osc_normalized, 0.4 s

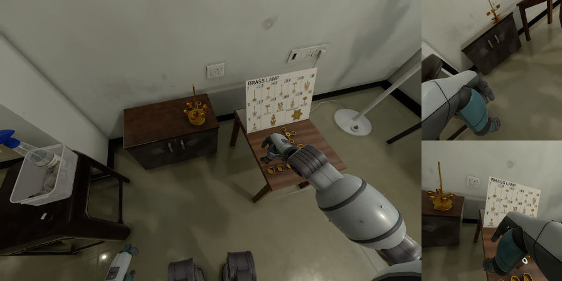R 559 -294 560, 13 23 -96, 94 -33 5, 28, tips 21 25 153, 22 92 154, 9 54 93. L 200 339 336, -1 0 -100, -100 0 1, 45, tips 21 -25 153, 30 -91 154, 6 -91 154. Base. Head -7 58. Camera 246 -8 1214, 52 -6 -85, -12 -99 0

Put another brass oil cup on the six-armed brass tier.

[-0.321, -0.388, -0.256, 0.059, 0.034, -0.232, 0.53, 0.000, 0.000, 0.000, 0.000, 0.000, 0.000, 0.000, 0.000, 0.000, 0.000, 0.000, 0.000, 0.000, 0.000, 0.000, 0.23, 0.000, 0.000, 0.000, 0.000, 0.000, 0.000, 0.000, 0.000, 0.000, 0.000, 0.000, 0.000, 0.000, 0.000]
